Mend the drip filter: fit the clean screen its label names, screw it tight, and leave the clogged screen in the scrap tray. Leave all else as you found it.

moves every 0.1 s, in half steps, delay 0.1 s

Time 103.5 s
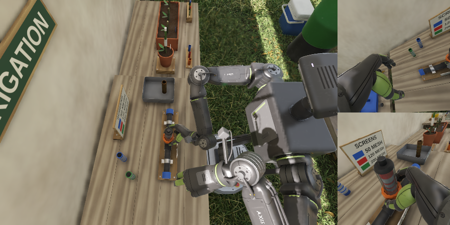C564 R500718320430571494491500600052t515512624i524578625m506579625r490543556l478542551e535661366 L520654263500600500599500517075t515498624i524408626m506408626r490460566l479461559e573631202

R501496492500590500500e525474377
R499496494500574502500e527482401
R500496498500550502500
R500496500500524500500
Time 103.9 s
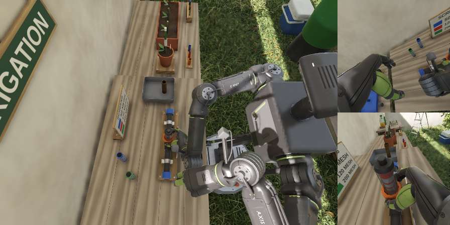C564 R500718320436570531545500590052t514512624i524578625m506579625r490543556l478542551e540657346 L519654263500600500599500517075t515498624i524408626m506408626r490460566l479461559e573630202

hold
hold
hold
hold
Rt503523496i499490498m500489497e503494490
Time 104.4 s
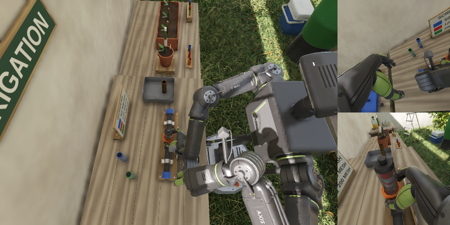C564 R500718320437571533547500588052t514512624i524578625m506579625r490543556l478542551e540658345 L520654263500600500599500517075t515498624i524408626m506408626r490460566l479461559e573630202

Rt501510499i500496499m500495499
R502496504500494500500t500499500i500501500m500501500
R503496506500486500500t500497500i500502500m500502500e493500515
R505496506500474500500t500496500i500504500m500504500e489502529
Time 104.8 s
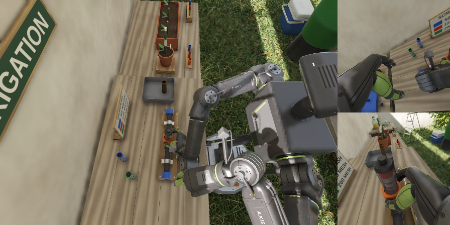C564 R500718320436571531544500590055t514510624i524580625m505581626r490543556l478542551e540656346 L520654263500600500599500517075t515498624i524408626m506408626r490460566l479461559e573630202

R505500506500460500500t501492500i500510500m500510500r500498504l500498503e484506550
R505500510500436500500m501508500r500499503l500499503e477512578
R503500512500418500500t500497500i500505500r500498507l501498506e478518606
R499498512500408500500r500500504l501500503e483506620
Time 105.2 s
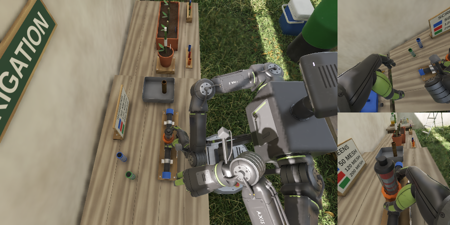C564 R500718320429571505507500600072t515503624i524589625m506589626r490542559l478541553e536658363 L519654263500600500599500517075t515498624i524408626m506408626r490460566l479461559e573630202

R497498512500406500500t500501500r500500504l500500503e495476619
R497494510498404500500t500501500r500500502l500500502
R499500508500404500500r500500502
R495498509500404500500
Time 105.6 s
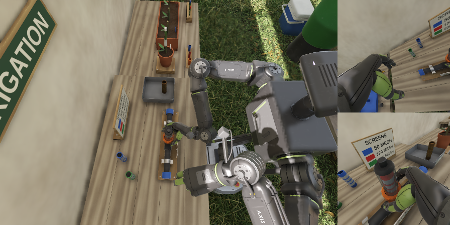C564 R500718320443571458441500581071t515504624i524589625m506590625r490541564l478540558e537650389 L519654264500600500599500517075t515498624i524408626m506408626r490460566l479461559e573630201

R495500507500404498500r500499501l500500501e547492642
R499498506500420498500m500499500r500499501e555552640
R497498506498440500500r500499501e548560604
R493498507498450500500l501499501e536538563
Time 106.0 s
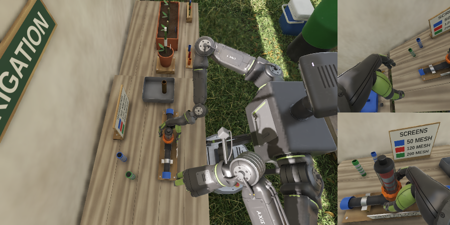C564 R501718320479571433404500530071t515504624i524589625m506589626r490540565l478540559e547656415 L520654264500600500599500517075t515498624i524408626m506408626r490460566l479461559e573630202

R492498503500452500500e526512540
R494502501500446500500e514494519
R494498499500440500500e495456488
R494496497498438500500
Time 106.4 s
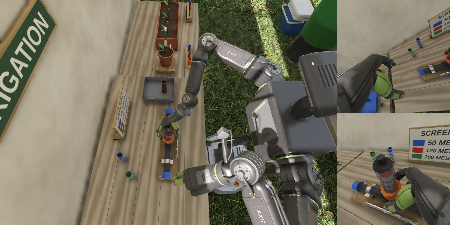C564 R500718321507571430400500490071t515504624i524589625m506589626r490540566l479539560e550653419 L520654264500600500599500517075t515498624i524408626m506408626r490460566l479461559e573630201

R491494495496440500500
R492492497498438500500
R494492497500436502500e467466405
R498496496500430500500e468514419
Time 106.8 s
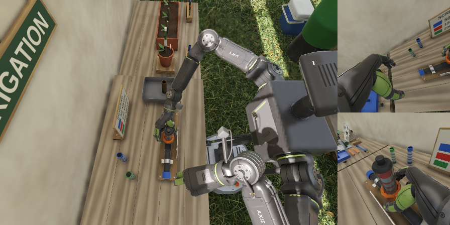C564 R499718320537571440415499447071t515504624i524589625m506589626r490540566l479539560e543638400 L519654263500600500599500517075t515498624i524408626m506408626r490460566l479461559e573630201

R502500496500426498500e467550425
R502500496500426498500
R499498494500436500500
R501496494500452500500
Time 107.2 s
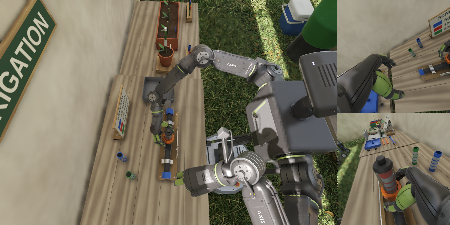C564 R499718320563571468454500411071t515504624i524589625m506589626r490540566l479539560e536650382 L519654264500600500599500517075t515498624i524408626m506408626r490460566l479461559e573630201

R504496498500476500500
R504496504
hold
hold
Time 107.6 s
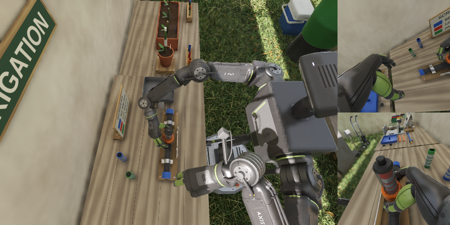C564 R499718320567571478469500405071t515504624i524589625m506589626r490540566l479539560e535653378 L520654263500600500599500517075t515498624i524408626m506408626r490460566l479461559e573630201

Rt500505500i500494500m500495500
hold
R502498500t500505500i500495500m500495500
Rt500504500i500495500m500495500
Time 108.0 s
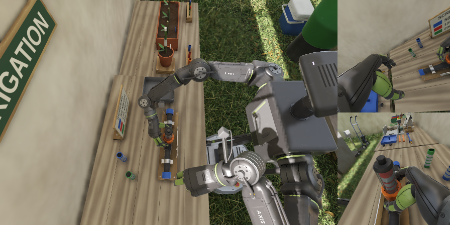C564 R499718320567571478469500405062t515508624i524584625m506585626r490540566l479539560e535653378 L519654263500600500599500517075t515498624i524408626m506408626r490460566l479461559e573630201

Rt500504500i500495500m500495500
Rt500504500i500495500m500495500
Rt500499500i500499500m500499500
Rt501508500i500496500m500496499l500500499
Rt501518498i499492499m500492498r500500497l500500497
Rt502526496i499488499m500487497l501500497
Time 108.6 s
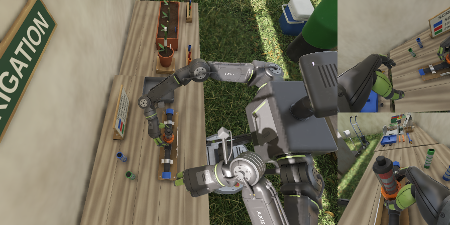C564 R499718320567571478469500405054t515512625i524580625m506581626r490540565l479539558e535653378 L519654263500600500599500517075t515498624i524408626m506408626r490460566l479461559e573630201

R502498504500506500500r500500497
R505498506500522500500t502525495i499486498m500486496r500500497l501501498
R505498508500542500500m499486497l500500498
R505498510498558500500r500500497l500500498
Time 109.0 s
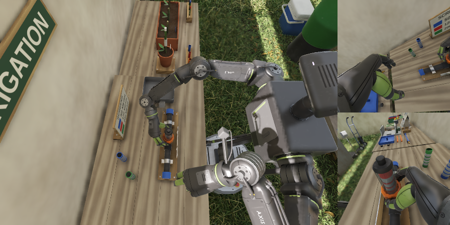C564 R499718320564571471458500409053t515513624i524580625m507581625r490540562l479540556e537648385 L519654263500600500599500517075t515498624i524408626m506408626r490460566l479461559e573630201

R507496509498568500500r500500497l500500498
R507496509500572500500e531452573
R507498507500570500500r500501498l500501498e530472568
R509500505500570500500
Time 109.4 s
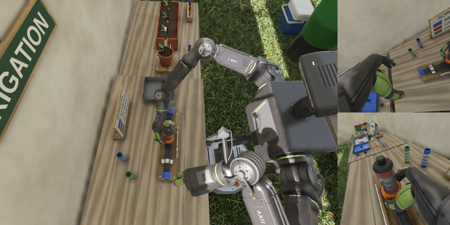C564 R499718320542570443420500440052t515513624i524579625m506580625r490540559l479540553e543638402 L520654264500600500599500517075t515498624i524408626m506408626r490460566l479461559e573630201

R511500505500566500500
R512500503502560498500r499501499l500501499e537612593
R510500503502556498500e532622563 Le496502502
R510500503500560500500e521608528
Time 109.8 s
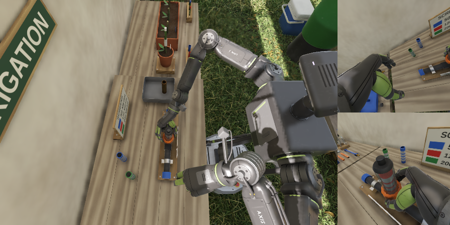C564 R500718320512571430401501483052t514513624i524580625m506581626r490541557l478541552e551658421 L519654264500600500599500517075t515498624i524408626m506408626r490460566l479461559e573630201

R510500501500570502500r500501499l500501499e497568490
R510500499500578502500e467520451
R510498497498586500500e441482407
R510498495498590500500e432468370
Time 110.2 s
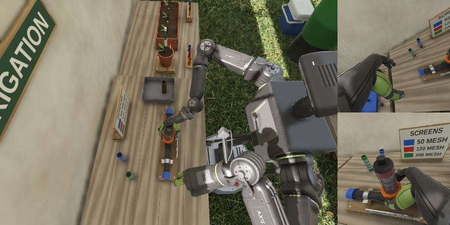C564 R500718320475571434407501536052t515513624i524580625m506580626r490542556l478542551e545664412 L520654263500600500599500517075t515498624i524408626m506408626r490460566l479461559e573630201

R508498495500594502500e440486349
R507496493502598502500e455498337
R507496493502600502500e473488332
R503496492500600502500e490486344
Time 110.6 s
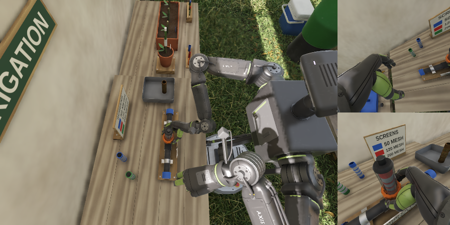C564 R500718320438571466452501588052t515512624i524579625m506580625r490542556l478542551e535661379 L519654263500600500599500517075t515498624i524408626m506408626r490460566l479461559e573630201

R503496492500598502500e505496361
R501496492502596500500e516484368
R499496494502584500500e524478385
R500496496500568502500
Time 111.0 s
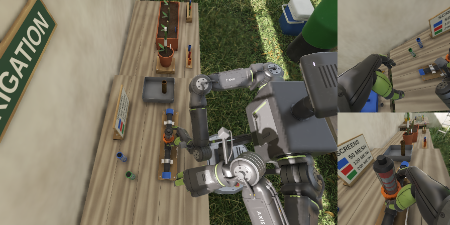C564 R500719320431571515521500598052t514512624i524579625m506579625r490542556l478542551e538658352 L519654263500600500599500517075t515498624i524408626m506408626r490460566l479461559e573630202

R498494498498544502500
R500494502500518500500
hold
hold
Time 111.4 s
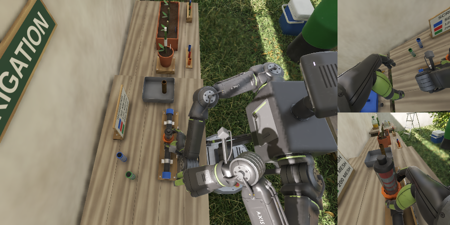C564 R500718320438571533547500588052t514512624i524579625m505579626r490542556l478542551e540658345 L519654263500600500599500517075t515498624i524408626m506408626r490460566l479461559e573630202

Rt504525496i499488498m501489497r500501500
Rt502512499i499494499m500494499
R500496504500498500500t500499500i500501500m499500500r500499500
R500496504500492500500t500498500i500502500m500502500r500499500
R502496504500486500500t500496500i501504500m500504500
R504498504500474500500t501492500i500510500m501510500r500499502l500499502e490500527
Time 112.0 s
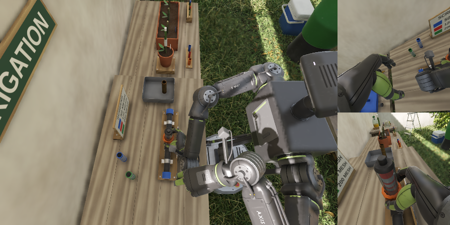C564 R500718320436571530543500590057t513509624i523581625m505582626r490542556l478542551e540657346 L520654263500600500599500517075t515498624i524408626m506408626r490460566l479461559e573630202

R505500506500460500500t501493500i500508500m501508500r500499503l500499503e484506550
R503500510500436500500t501497500r500499507l501498506e477512580
R501498512500414500500l501499503e478508606
R499500514498406500500t501501500r500500504
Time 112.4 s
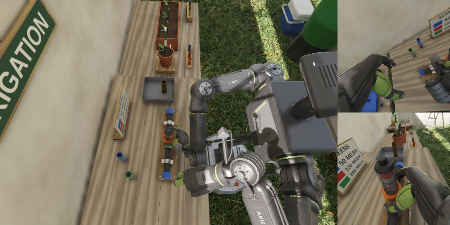C564 R500718320430571504506500600072t514503624i524589625m506590626r490540561l478540555e536658363 L519654263500600500599500517075t515498624i524408626m506408626r490460566l479461559e573630202

R499498512498404500500t501501500r500500502l500500502
R499498510500404500500r500500502e507454622
R497498508500404500500r500500502
R497498508500414500500l500500502
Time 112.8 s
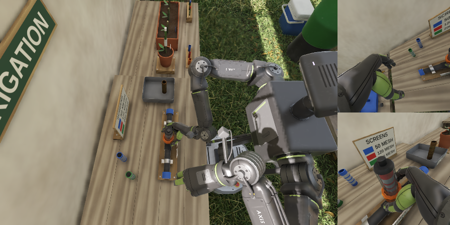C564 R500718320444571456439500579071t515504624i524589625m506590626r490540565l478540557e537649389 L520654263500600500599500517075t515498624i524408626m506408626r490460566l479461559e573630201

R497500506500422500500e534484611
R498500502498430498500e546556626
R496500504500442498500l501499501e549590620
R491498511500452500500e544562580
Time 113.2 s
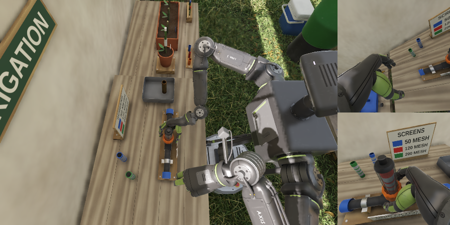C564 R501718320477571433406501534071t515504624i524589625m506590626r490540566l478540559e546656414 L520654263500600500599500517075t515498624i524408626m506408626r490460566l479461559e573630201

R492496505498454502500e530522547
R494500501498454500500e519504528
R494500499500450498500e507482509 Le498502500
R496500498500444498500
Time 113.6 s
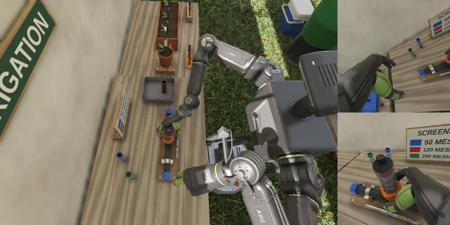C564 R500719321501571430400500499071t515504624i524589625m506590626r490540566l479539560e551657420 L520654264500600500599500517075t515498624i524408626m506408626r490460566l479461559e573630201

R496496496498442502500
R492492499496442502500
R492492499498438502500e465430403
R494494497500434502500e468482419
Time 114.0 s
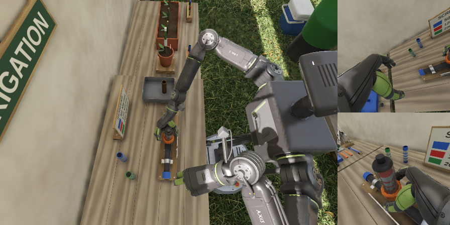C564 R499718320530570435410499457071t515504624i524589625m506590626r490540566l479539560e544639405 L519654264500600500599500517075t515498624i524408626m506408626r490460566l479461559e573630202

R502500496502430498500e468526431
R502500496500426498500
R499498494500428498500
R499498494500436500500
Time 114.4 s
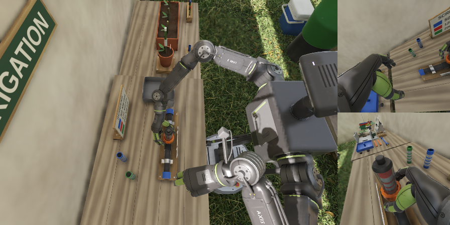C564 R499718320558571460444500417071t515504624i524589625m506590626r490540566l479539560e537647388 L519654264500600500599500517075t515498624i524408626m506408626r490460566l479461559e573630201

R502496496500452500500
R504496498498476500500
R504496502
hold
